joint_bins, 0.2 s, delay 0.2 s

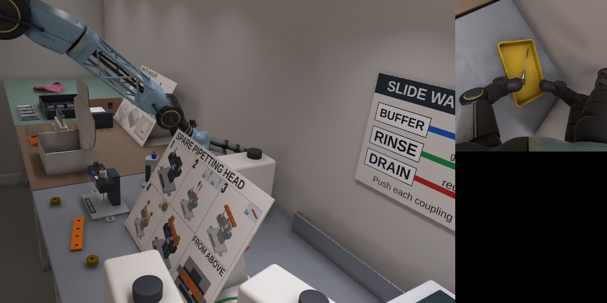R joints 9 61 14 70 2 14 21, 1058 35 64, 59 17 -79, 73 -52 43, 30, tips 0 -28 158, 30 124 157, 0 25 161, -30 124 157. Torso joints 478. Camera 636 -1048 592, 38 85 -37, 92 -37 8

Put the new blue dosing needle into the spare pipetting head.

129 119 131 132 111 134 104 51 128 128 128 128 128 128 128 128 128 128 128 128 128
